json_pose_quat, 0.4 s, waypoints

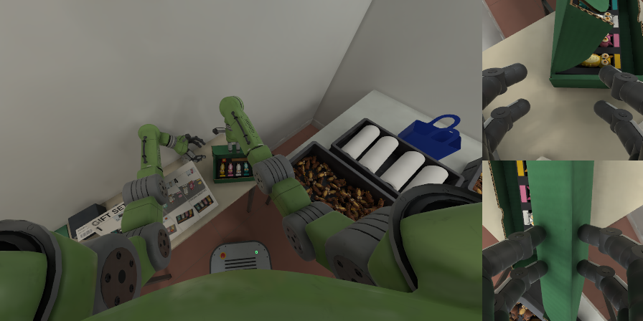R 598 -11 992, 0 0 -100, 100 0 0, 26, tips 18 -21 147, 18 21 147, -18 21 147, -18 -22 147. L 613 162 956, 11 -70 -71, -99 -3 -12, 62, tips 18 39 147, 18 -39 147, -18 -39 147, -18 39 147. Base. Head -5 58. Camera 104 -4 1656, 52 -5 -85, -9 -100 0
{"right": {"position": [0.598, -0.011, 0.992], "rotation": [0.003, -0.708, -0.706, 0.000], "gripper": 0.026, "thumb": [0.018, -0.021, 0.147], "index": [0.018, 0.021, 0.147], "middle": [-0.018, 0.021, 0.147], "ring": [-0.018, -0.022, 0.147]}, "left": {"position": [0.613, 0.162, 0.956], "rotation": [0.223, 0.647, -0.660, 0.310], "gripper": 0.062, "thumb": [0.018, 0.039, 0.147], "index": [0.018, -0.039, 0.147], "middle": [-0.018, -0.039, 0.147], "ring": [-0.018, 0.039, 0.147]}, "base": [0.000, 0.000, 0.000], "head": [-0.087, 1.013]}

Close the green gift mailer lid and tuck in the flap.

{"right": {"position": [0.577, -0.012, 0.978], "rotation": [-0.022, -0.708, -0.706, -0.020], "gripper": 0.007, "thumb": [0.018, -0.014, 0.145], "index": [0.018, 0.012, 0.144], "middle": [-0.018, 0.012, 0.144], "ring": [-0.018, -0.011, 0.144]}, "left": {"position": [0.612, 0.163, 0.956], "rotation": [0.224, 0.648, -0.659, 0.308], "gripper": 0.063, "index": [0.018, -0.039, 0.146], "middle": [-0.018, -0.039, 0.146], "ring": [-0.018, 0.038, 0.147]}}
